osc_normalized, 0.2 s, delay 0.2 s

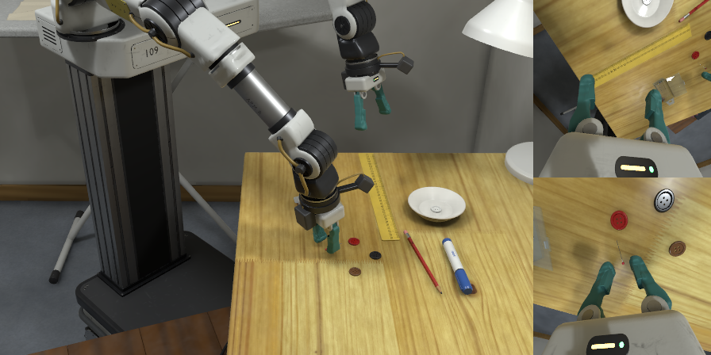R 574 -62 25, 3 19 -98, 99 -17 0, 22. L 474 179 146, 29 3 -96, 11 -99 0, 72. Camera 1243 -843 814, -61 58 -54, 69 72 -1

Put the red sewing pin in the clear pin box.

[-0.002, 0.000, -0.016, 0.000, 0.000, 0.000, 0.68, -0.003, -0.001, 0.002, 0.000, 0.000, 0.000, -1.00]
